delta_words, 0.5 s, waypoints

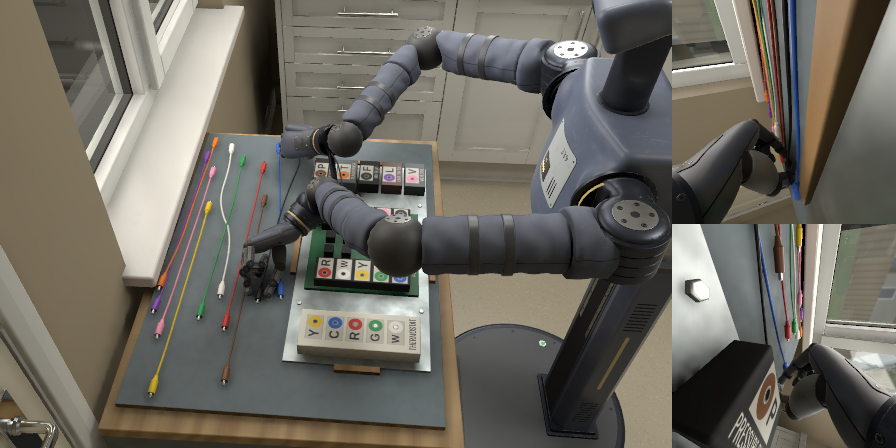R -84 950 1178, -2 66 75, -100 -1 -2, 5, tips 15 32 124, 16 60 126, 6 43 74, -10 40 66, -21 39 59. L -141 956 764, -10 54 -83, 99 3 -11, 9, tips 13 -30 125, 15 -65 126, 6 -44 74, -10 -40 66, -21 -39 60. Base. Camera 977, 0 71 70, 100 -1 0

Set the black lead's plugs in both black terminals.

R left 3 down 1 tipaway 0 close 4t501507498i502489498m500500498r500500499l500500499 L down 12 near 1 tipaway 1 tipright 2 close 9t502490499i502511500m500500500r500500500l500500500
